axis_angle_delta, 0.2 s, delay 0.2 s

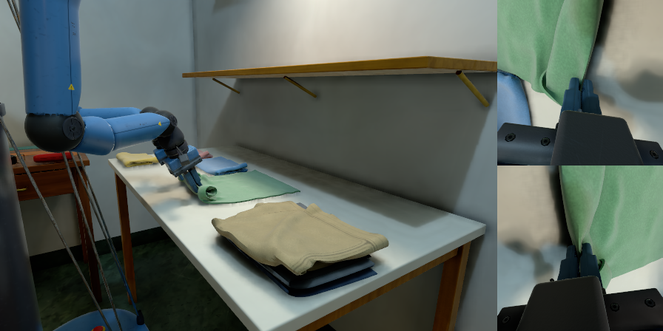R 393 -67 38, 42 0 -91, 91 -1 42, 7. L 404 80 38, 41 -6 -91, -90 13 -42, 5. Base. Camera 16 -956 350, 52 82 -25, 84 -54 0

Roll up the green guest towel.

right position: 0.5 0.0 0.6; rotation: -0.03 1.00 0.01 11.3; gripper: 0.7
left position: 0.5 0.0 0.7; rotation: 0.13 0.99 0.00 11.2; gripper: 0.7
base: 0.0 0.0 0.0
